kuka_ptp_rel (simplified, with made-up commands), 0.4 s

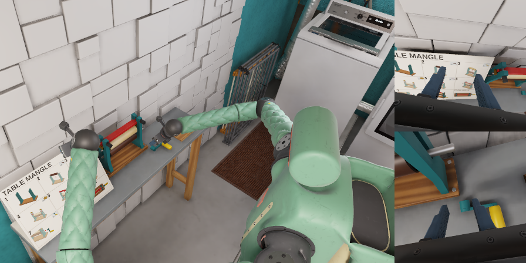R joints 30 68 -48 111 -144 64 63, 746 -500 862, 55 -16 -82, -29 -96 -1, 44. L joints 69 25 -59 101 46 -77 -144, 904 -37 1175, 63 -33 -70, -46 -89 0, 53. Torso joints 753. Base. Camera 270 654 2090, 15 -73 -67, -94 -31 11

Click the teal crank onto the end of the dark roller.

R: PTP_REL {A1 -0.38, A2 0.26, A3 -0.07, A4 -0.07, A5 -0.44, A6 -0.53, A7 0.11}
SET_base({forward 0.0, left 0.0, turn_left -0.04})
